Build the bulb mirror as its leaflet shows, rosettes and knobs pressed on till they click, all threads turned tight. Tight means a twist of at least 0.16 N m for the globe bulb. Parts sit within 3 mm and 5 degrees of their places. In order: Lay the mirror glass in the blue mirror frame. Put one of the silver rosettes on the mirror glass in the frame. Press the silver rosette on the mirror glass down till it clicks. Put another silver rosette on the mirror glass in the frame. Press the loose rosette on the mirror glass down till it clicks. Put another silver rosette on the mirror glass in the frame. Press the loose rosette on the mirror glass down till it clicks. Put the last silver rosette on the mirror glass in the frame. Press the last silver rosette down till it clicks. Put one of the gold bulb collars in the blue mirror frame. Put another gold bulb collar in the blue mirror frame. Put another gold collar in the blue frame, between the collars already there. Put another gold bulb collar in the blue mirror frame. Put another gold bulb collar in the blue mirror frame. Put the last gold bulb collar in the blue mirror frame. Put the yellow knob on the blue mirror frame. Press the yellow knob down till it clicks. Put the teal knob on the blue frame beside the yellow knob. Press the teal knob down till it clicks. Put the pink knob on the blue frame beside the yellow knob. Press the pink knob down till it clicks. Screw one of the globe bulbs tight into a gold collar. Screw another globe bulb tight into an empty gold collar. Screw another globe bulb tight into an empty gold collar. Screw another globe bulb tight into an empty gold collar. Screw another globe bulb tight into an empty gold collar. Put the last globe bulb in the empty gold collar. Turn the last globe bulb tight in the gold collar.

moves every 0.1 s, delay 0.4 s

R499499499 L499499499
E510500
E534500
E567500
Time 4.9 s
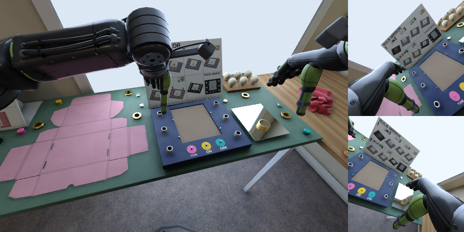C545 R570557326500600501490499599096t515488623i521606624m504606625r487607622l472604602e628527251 L491570337500600500510500400096t515512623i521394624m504394625r487393622l472396602e418532300 E495545

E599500
E621500
E628500
E618500
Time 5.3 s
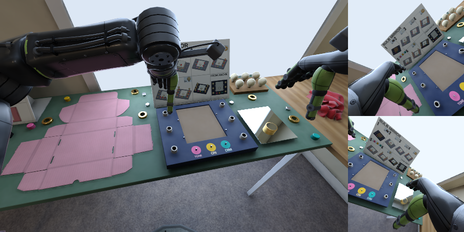C545 R577557320500600501497499600096t515488623i521606624m504606625r487607622l472604602e629527241 L499570338500600500502500400096t515512623i521394624m504394625r487393622l472396602e424532306 E499545

E592500
E557500
hold
hold
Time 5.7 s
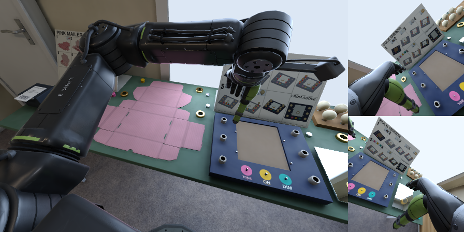C545 R611557272500600501546499589096t515488623i521606624m504606625r487607622l472604602e619527178 L551570325500600500453500412096t515512623i521394624m504394625r487393622l472396602e470532334 E528545

hold
hold
hold
hold
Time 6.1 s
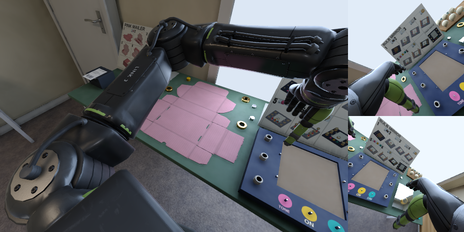C545 R618557242500600501567499574096t515488623i521606624m504606625r487607622l472604602e602527149 L574570309500600500432500426096t515512623i521394624m504394625r487393622l472396602e498532338 E543545

R498498500
R498494500e500496500 L498494500e500495500
R499486500e500488500 L498486500e500487500
R499478500e500481500 L499478500e501480499
R498473500e499477500 L499474500e501477499
R498474500e499477500 L499474500e501477499
R499477500e500479500 L498477500e500479500
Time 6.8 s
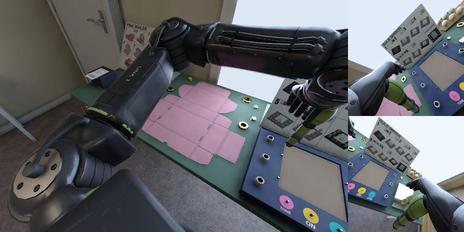C545 R618557242500600501568499574096t515488623i521606624m504606625r487607622l472604602e601526149 L574570308500600500432500427096t515512623i521394624m504394625r487393622l472396602e498532338 E543545

R499480500e501481500 L498480500e500480500
R499484500e502484499 L498484500e500482501
R498492500e501491499 Le501490501
L499498500
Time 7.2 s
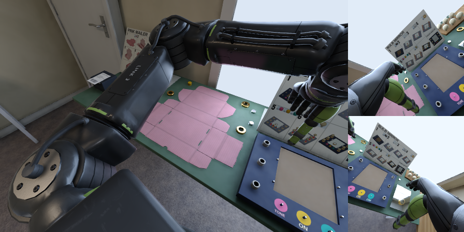C545 R618555242500600501568499574096t515488623i521606624m504606625r487607622l472604602e601525149 L574568308500600500432500427096t515512623i521394624m504394625r487393622l472396602e498531338 E543545

hold
hold
hold
E498500
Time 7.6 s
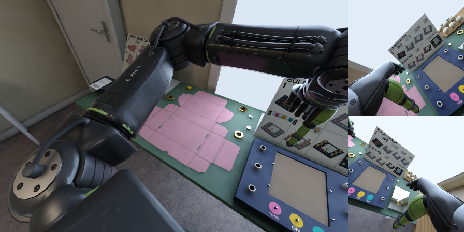C545 R618557242500600501568499574096t515488623i521606624m504606625r487607622l472604602e601527149 L574570308500600501432500427096t515512623i521394624m504394625r487393622l472396602e498532338 E543545

E484502
E456506
E422512
E394516
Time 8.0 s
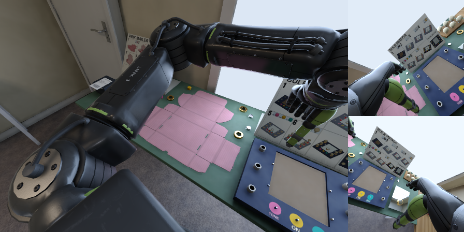C545 R618557242500600501568499574096t515488623i521606624m504606625r487607622l472604602e601527149 L574570308500600500432500427096t515512623i521394624m504394625r487393622l472396602e498532338 E543545

E380518
E384517
E405514
E439509
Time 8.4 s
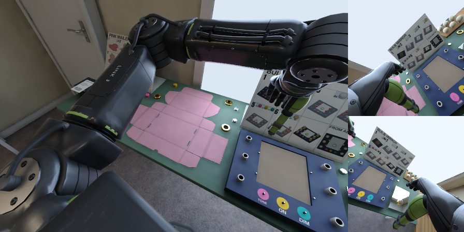C547 R615556260500600501556499583096t515488623i521606624m504606625r487607622l472604602e612526165 L562569319500600500444500417096t515512623i521394624m504394625r487393622l472396602e482532337 E534547

hold
hold
hold
hold
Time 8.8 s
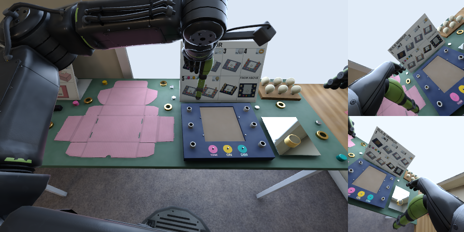C551 R588555311500600501510499600096t515488623i521606624m504606625r487607622l472604602e629525227 L512568338500600500490500401096t515512623i521394624m504394625r487393622l472396602e434530316 E506551

hold
hold
hold
Rr500499500
